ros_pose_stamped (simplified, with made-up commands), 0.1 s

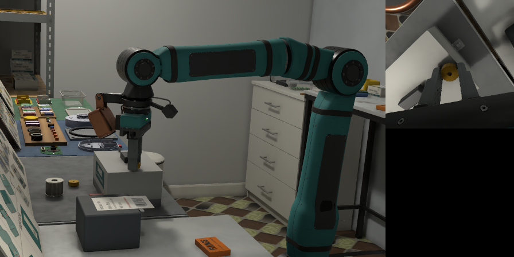R 539 91 106, 0 0 -100, 36 93 0, 26. Base. Camera 708 1407 465, -22 -95 -20, -98 21 6
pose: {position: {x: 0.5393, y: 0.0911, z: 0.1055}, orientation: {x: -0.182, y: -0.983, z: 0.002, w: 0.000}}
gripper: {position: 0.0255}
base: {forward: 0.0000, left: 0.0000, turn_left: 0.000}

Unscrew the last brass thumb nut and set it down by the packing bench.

pose: {position: {x: 0.5386, y: 0.0909, z: 0.1054}, orientation: {x: 0.135, y: -0.991, z: 0.002, w: 0.000}}
gripper: {position: 0.0195}
base: {forward: 0.0000, left: 0.0001, turn_left: 0.000}
